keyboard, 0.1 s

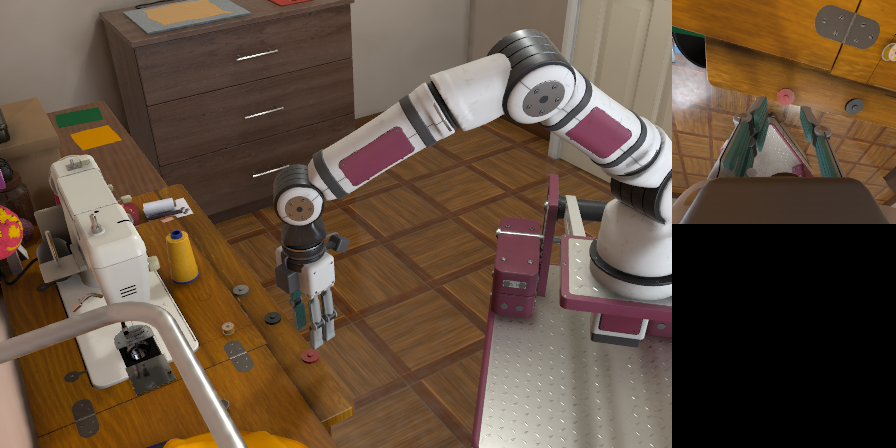R -79 725 832, 0 100 1, -69 -1 73, 42. Camera 795, -3 54 84, 100 5 0

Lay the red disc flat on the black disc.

> a1 f8 w1
